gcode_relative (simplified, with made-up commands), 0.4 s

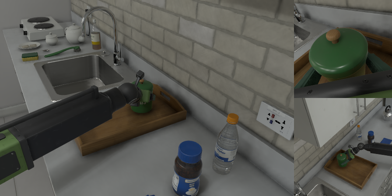R 404 887 71, -3 85 -53, 100 4 0, 94. Camera 662 -37 636, -21 83 -51, 97 25 1

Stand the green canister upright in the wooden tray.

G91 G1 X-0.1 Y0.3 Z-1.9 A0.0 B0.0 C0.0 S84.5
